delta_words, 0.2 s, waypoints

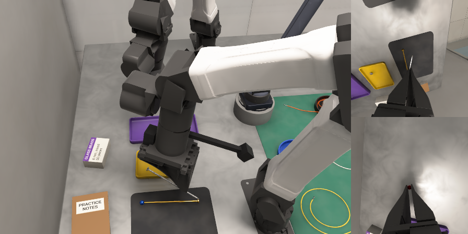R -96 575 712, -18 95 26, 90 5 43, 9. L 20 566 352, -15 98 -16, -31 -20 -93, 2. Camera 635, 0 72 69, 100 0 0

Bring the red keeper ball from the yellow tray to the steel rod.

R right 2 up 10 near 8 tipnear 4 cw 7 tipright 2 close 4 L left 3 up 10 away 14 tipnear 2 cw 6 tipleft 5 close 2
